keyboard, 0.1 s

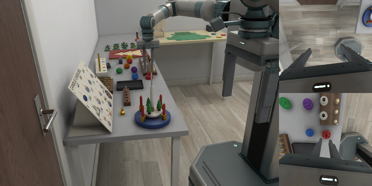R 35 460 1349, 0 100 -1, 100 0 -3, 29. L 243 280 519, 0 100 0, -22 0 97, 128. Base. Camera 541, -2 42 91, 100 4 0

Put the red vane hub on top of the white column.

R> f4 w2
